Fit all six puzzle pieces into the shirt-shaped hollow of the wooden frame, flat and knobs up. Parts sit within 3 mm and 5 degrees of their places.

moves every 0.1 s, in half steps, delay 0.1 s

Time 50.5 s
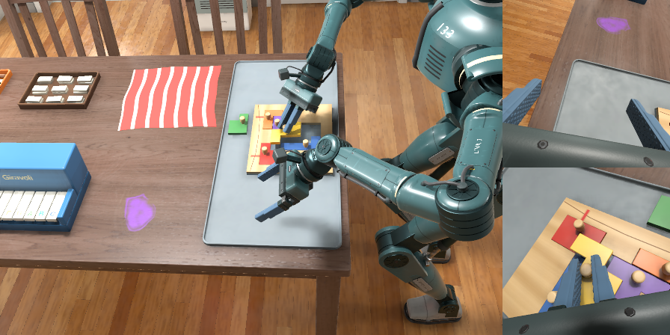C547 R503754519450574455440508580015e558706612 L487732441425566502504500600109e575676385

R500508500500502500500
hold
hold
hold
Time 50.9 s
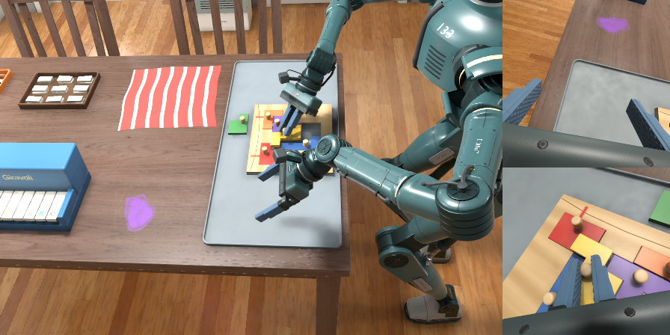C547 R503756518450574455441508580015e559707612 L487732441425566502504500600109e575676385

hold
R502504502500498500500
R502506502
R500510500
R498508500
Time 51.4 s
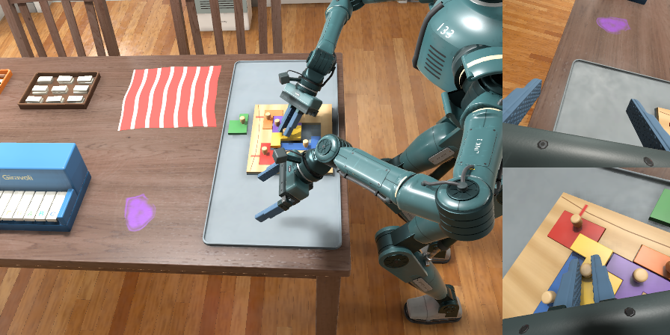C547 R503757519450574455440508580015e559707612 L487732441425566502504500600109e575676385

R498506500
R498504500
hold
R500504500502500502500
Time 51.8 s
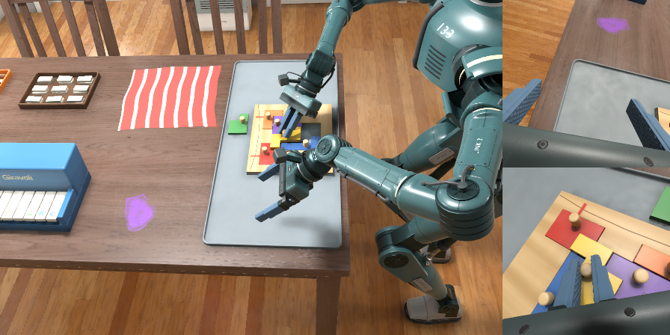C547 R503758519450574455440508580015e559708612 L487732441425566502504500600109e575676385

R502508498507500505500
R502510498509500507500e493500489
R502510498507500507500
R500508500504500504500
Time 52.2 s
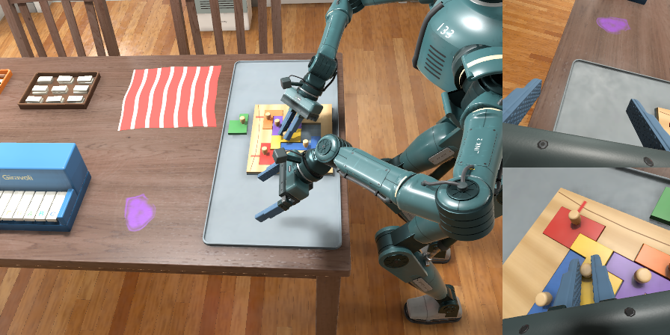C547 R503760518447574458440502580015e558708610 L487732441425566502504500600109e575676385

hold
R500504500
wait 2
R500504500500500500510
hold
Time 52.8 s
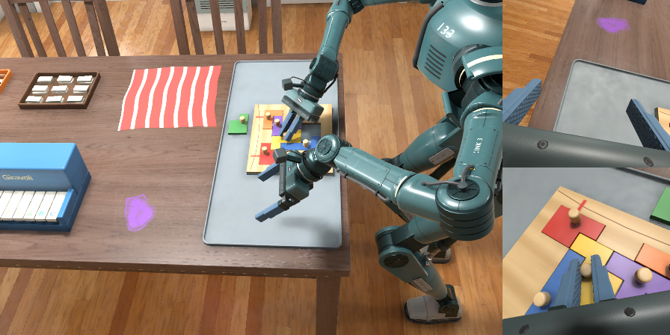C547 R503760518447574459440501580015e558708610 L487732441425566502504500600109e575676385

hold
hold
hold
hold
R506478503
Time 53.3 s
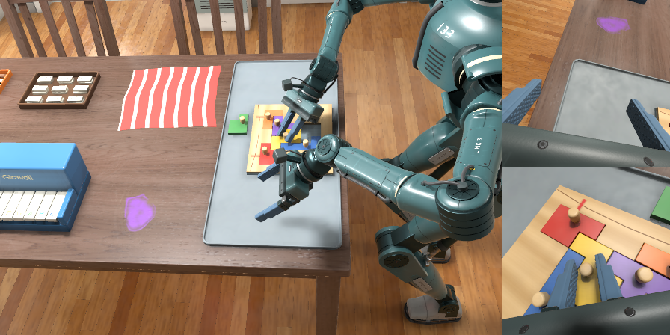C547 R503761518447574459440501580025e558709610 L487732441425566502504500600109e575676385

R509458509500504500500
R498444516500528500500
R486450521502552500509
R472460523502568500500e474504454
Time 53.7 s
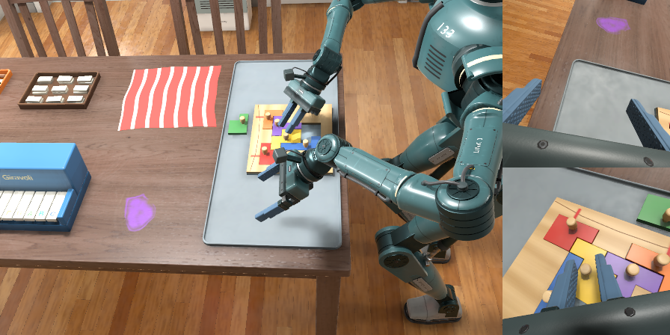C547 R503751521440574469455501589031e557707609 L487732441425566502504500600109e575676385

R460472526500576500500e468506439
R452482527500578500500e467508427
R452490525500578498500e466504421
R450496523502578498500e462482417
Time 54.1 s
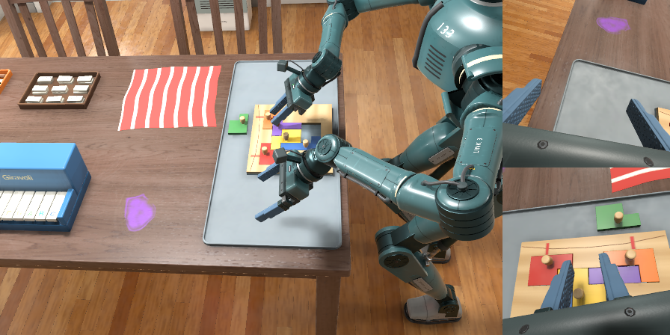C547 R494747527434575504508501600034e551708596 L487732441425566502504500600109e575676385

R450498525502578500500e460460417
R450502525502578500500e462444413
R450508525500576500500e469446408
R454514522500574500500e481456405
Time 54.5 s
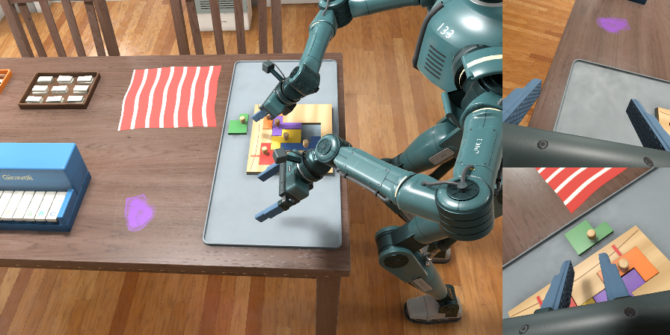C547 R483748532447575539559500580034e543699578 L487732441425566502504500600109e575676385

R460518522500568500500e493482402
R471520517500554500500
R485524511498538500500
R495516507498518500500
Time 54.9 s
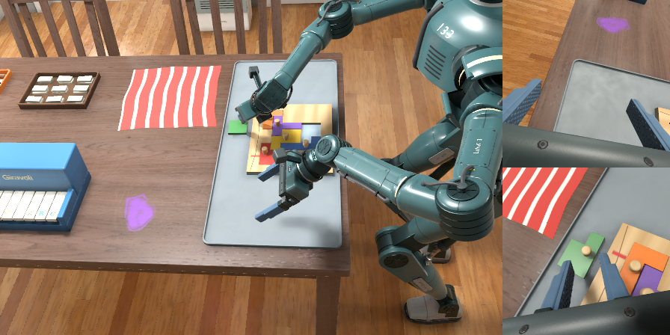C547 R477752535467576557586500550034e543697560 L487732441425566502504500600109e575676385

R498506502500506500500
hold
hold
R493512509
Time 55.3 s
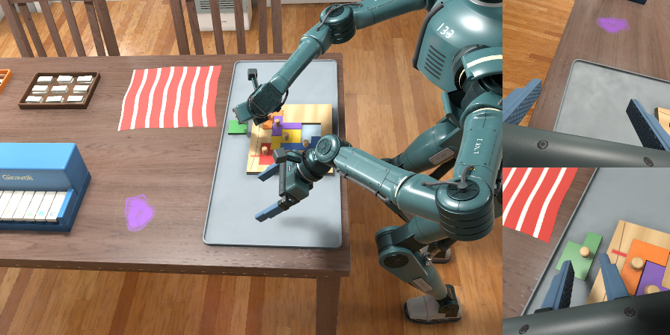C547 R477752536469576558588500548034e543698559 L487732441425566502504500600109e575676385

R486526517
R482536524
R484536526
R488528523
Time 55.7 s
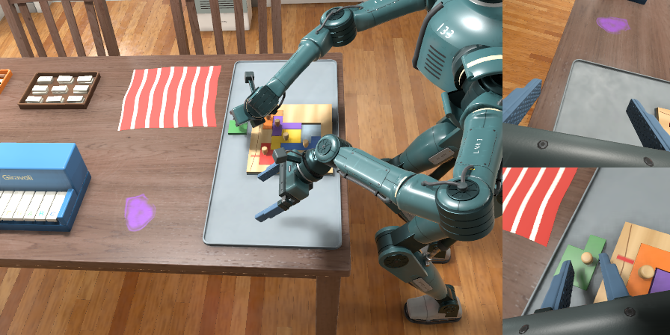C547 R474759540469576558588500548034e544700558 L487732441425566502504500600109e575676385

R490520517
R493514509
R497510506
hold
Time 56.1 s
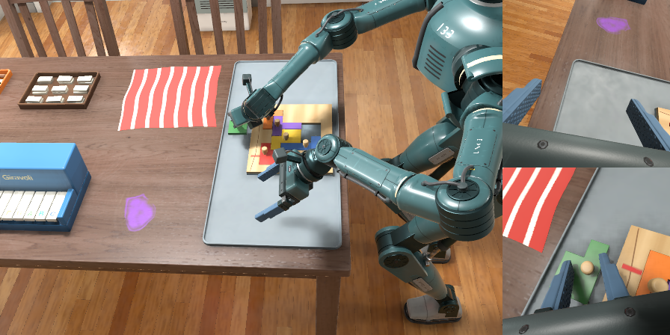C547 R472762543469576557588500548034e544702558 L487732441425566502504500600109e575676385

hold
R500500500
hold
R500500500500500500467
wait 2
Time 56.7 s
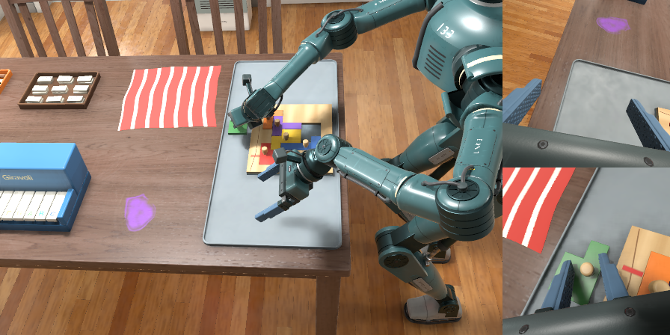C547 R472762543469576557588500548024e544702559 L487732441425566502504500600109e575676385

hold
hold
hold
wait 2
R500484500500496500500
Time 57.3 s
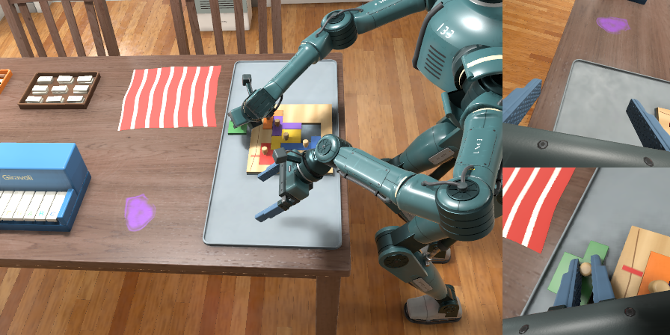C547 R472762543469576558588500548014e544702559 L487732441425566502504500600109e575676385

R500466498500490500500
R504460496500472502500
R513466493500454502500
R521472492500440500500
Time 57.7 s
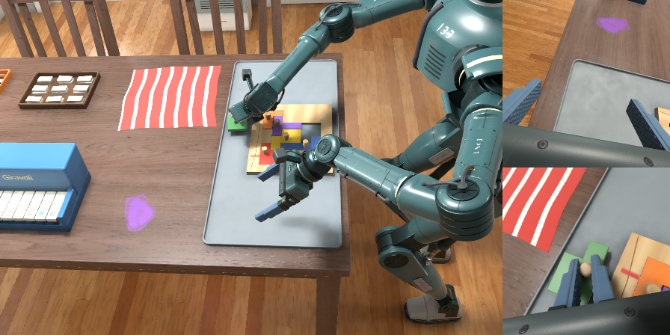C547 R473756542460575553580501560014e543698571 L487732441425566503504500600109e575676385

R527476489502432500500
R533480485502426502500
R537484483500426502500
R539488482500426500500
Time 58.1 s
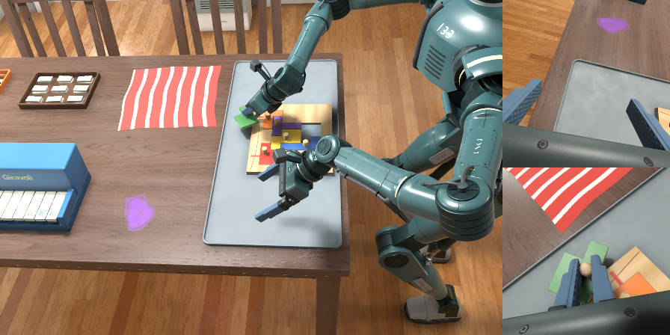C547 R479751539439574528542500591014e545694592 L487732441425566503504500600109e575676385

R540490480500426500500
R540492480500424502500
R542494480500424502500e535478573
R543496482498426502500e537470569
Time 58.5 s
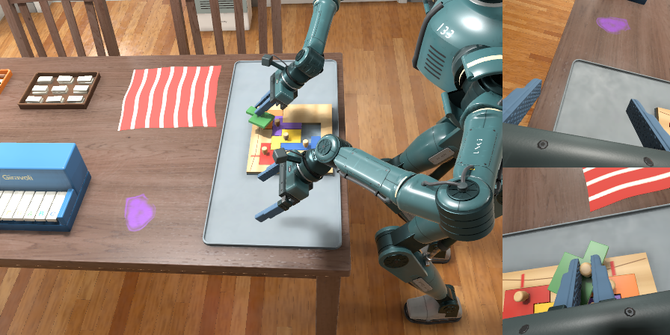C547 R488749535432573493490500599014e552690609 L487732441425566503504500600109e575676385

R544496482498426500500
R544498482500426500500
R544500482500424500500
R539500484498436500500e509444513 Le500498500
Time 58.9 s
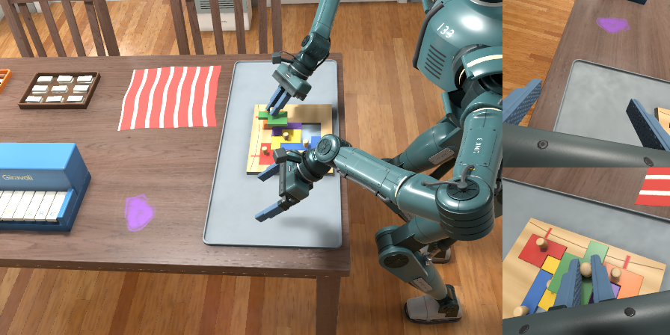C547 R497748531445572459440500580014e558683618 L487732441425566503504500600109e575676385

R529500489498450500500e500438500
R523500492500460498500e493448487
R521502492500464498500e495470490
R521502492500464500500e505504506
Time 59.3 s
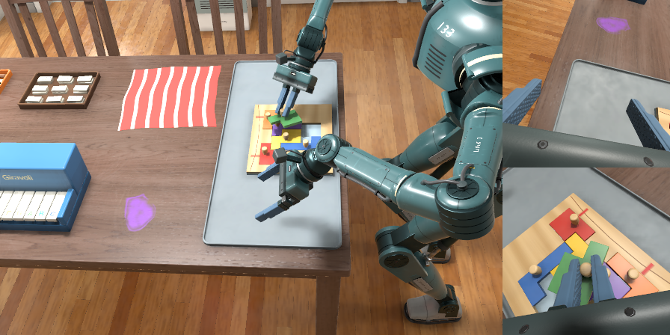C547 R503748529463572441416501555014e557673618 L487732441425566502504500600109e575676385

R523500490498460500500e509542515
R525504492498458500500e516566523
R527502491498456500500e516572517
R535506489498446500500
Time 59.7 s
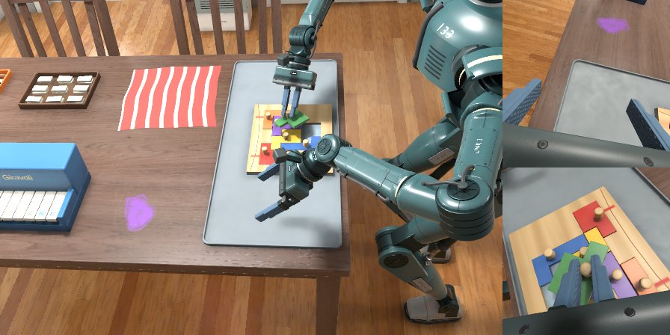C547 R508749527480571433405501530014e560684621 L487732441425566503504500600109e575676385

R539506486496434500500
R543510486496428498500
R539512488496428498500
R531516491498438500500
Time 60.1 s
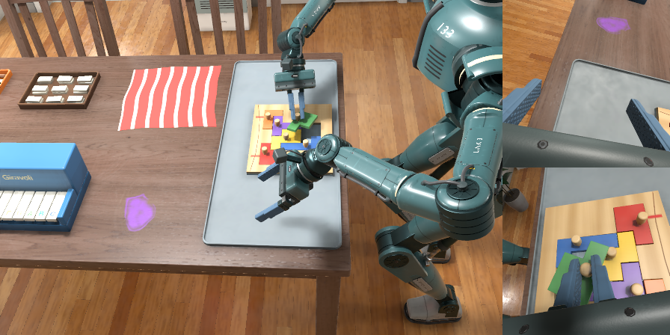C547 R516750525513570430401502484014e557694615 L487732441425566502504500600109e575676385

R522518494498452500500
R512518499500470500500
R504520500500484500500
R500520500
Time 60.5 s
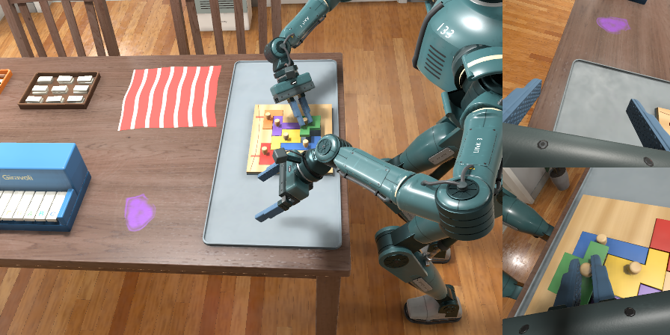C547 R520754524533569436411501455014e553698609 L487732441425566502504500600109e575676385

R500516500
hold
hold
hold
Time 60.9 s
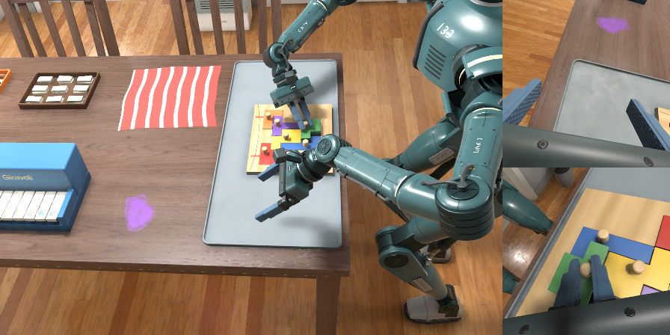C547 R520756524534569436411501454014e553699608 L487732441425566502504500600109e575676385

R500500500
hold
R502502498502502500500
R502506498
R500508500
R498508504
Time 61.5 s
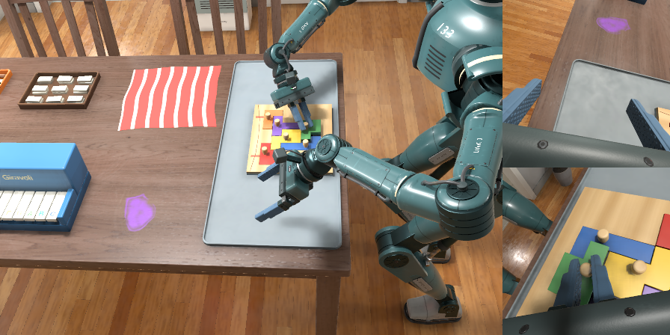C547 R520757523534570437411502455014e553699608 L487732441425566502504500600109e575676385

R496506504
R498504502
R500506500502500502500
R502508498509500507500
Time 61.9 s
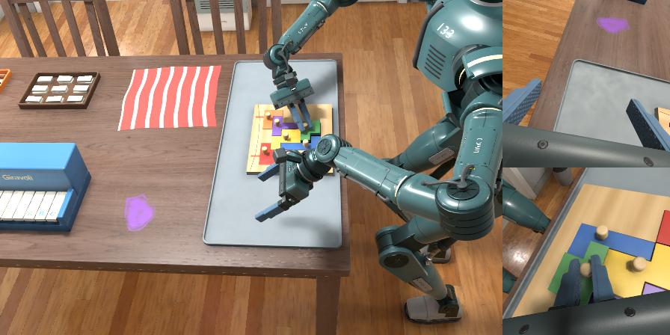C547 R520759524533570437411502455014e553700608 L487732441425566502504500600109e575676385

R502510498511500509500
R502510498509500507500
R500508500
R500504500
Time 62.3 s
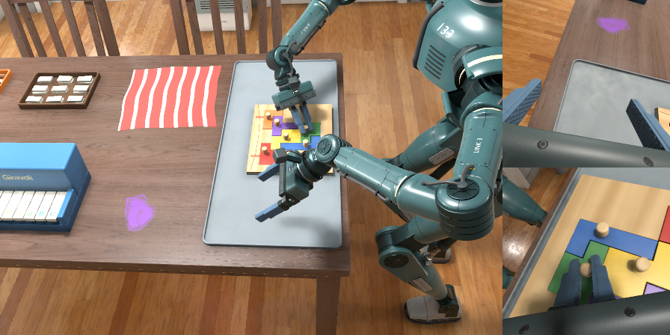C547 R520760523530575441411500455014e553698608 L487732441425566502504500600109e575676385

hold
hold
R500504500500500500510
hold
hold
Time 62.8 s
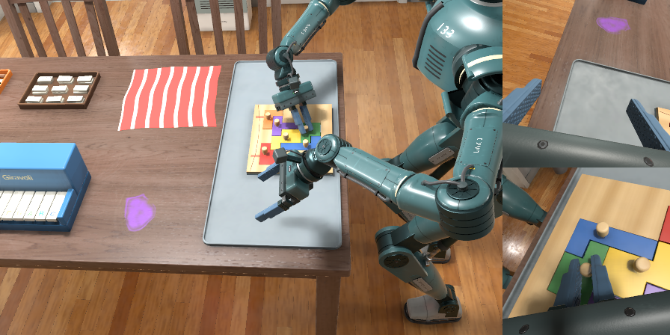C547 R520761523530575441411500455019e553699608 L487732441425566502504500600109e575676385

hold
hold
hold
R498484504
R497466510
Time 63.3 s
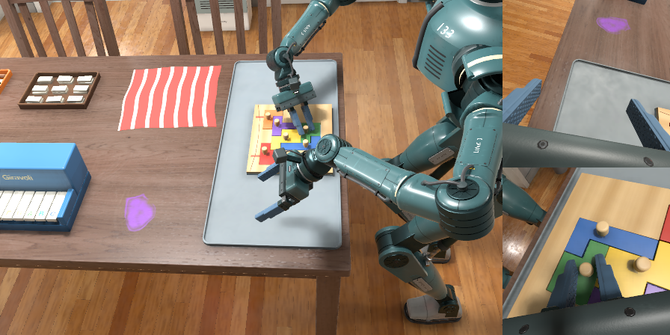C547 R520760524530575441411500455024e553698608 L487732441425566502504500600109e575676385

R496442520500506500500
R497424532500514500540e518452544
R506414548500524500540
R517418557502532500540
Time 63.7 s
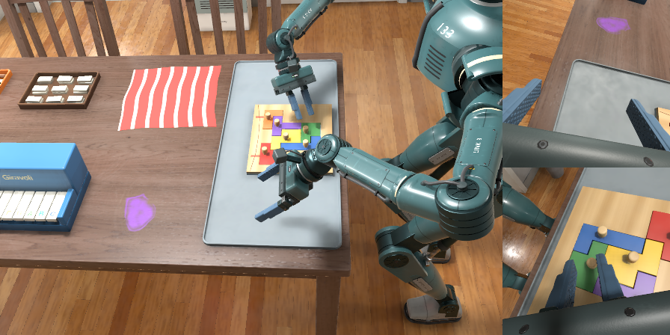C547 R520745530524575438407500463036e557689617 L487732441425566503504500600109e575676385

R524426558500536500540
R523436554500536500540
R520458538500528498540
R512474525500520498540
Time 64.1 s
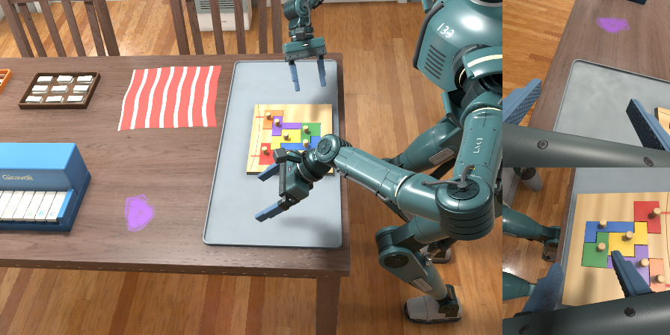C547 R525732541508575435401500487072e571682631 L487732441425566503504500600109e575676385

R505488512500510500539
R502496504500504500500
hold
hold
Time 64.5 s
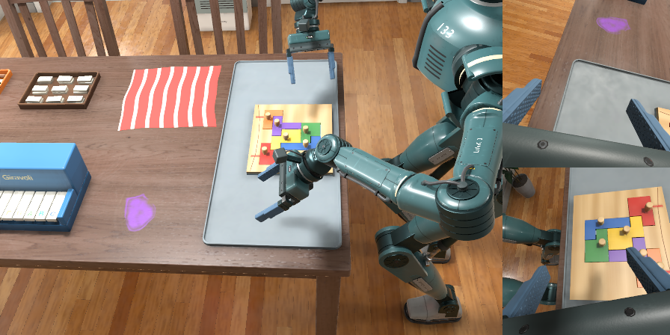C547 R526731542505575434400500492108e573681633 L487732441425566502504500600109e575676385

hold
hold
hold
hold
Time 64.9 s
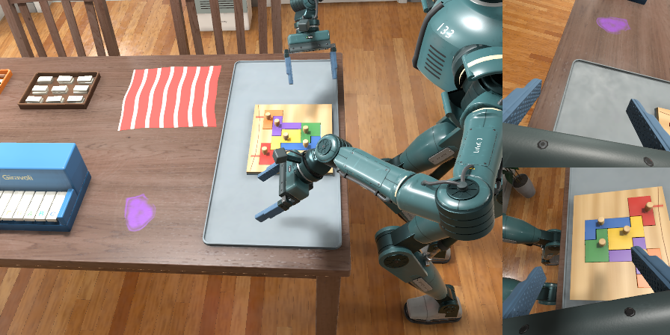C547 R526731542505575434400500492110e573681633 L487732441425566502504500600109e575676385

hold
hold
hold
hold
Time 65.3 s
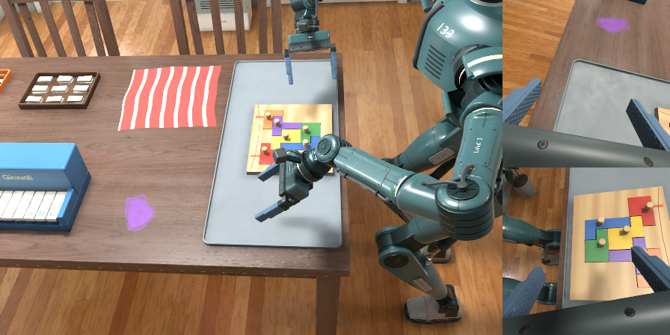C547 R526731542505575434400500492110e573681633 L487732441425566502504500600109e575676385

done
